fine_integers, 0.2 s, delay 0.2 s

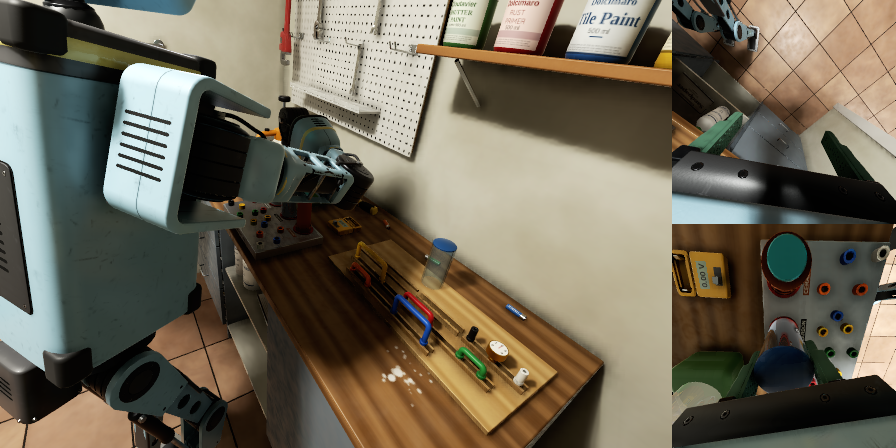R 496 -94 129, 0 0 -100, -95 31 0, 58. L 253 447 198, 0 -1 -100, 0 100 -1, 110. Base. Camera -287 -562 538, 81 31 -50, 42 -90 12
49649,-9352,12914,18401,-25460,-49,5819,25299,44719,19848,-34,31409,-140,11000,0,0,0

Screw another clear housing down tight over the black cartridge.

49649,-9349,12859,20130,-24111,-50,6887,25318,44718,19837,-34,31413,-140,11000,-6,-9,-1
